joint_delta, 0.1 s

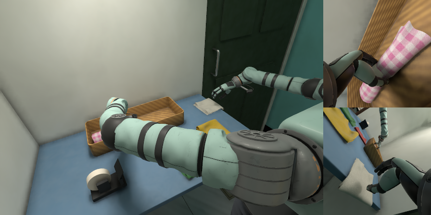R joints 56 46 -36 64 136 -65 -72, 637 -180 842, 34 37 -87, 7 91 41, 40, tips 12 13 105, 18 66 105, 3 66 105. L joints 79 59 -83 56 83 -50 37, 685 419 814, -6 26 -96, -100 0 7, 39, tips 15 -9 105, 17 -60 106, 3 -61 106. Torso joints 197. Base. Camera -20 436 1370, 77 -31 -56, -42 -91 -8

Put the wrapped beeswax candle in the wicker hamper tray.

R500500500500500500500499t500500500m500499500 L500500500500500500500506t498503500i501487500m501486500 B500500500
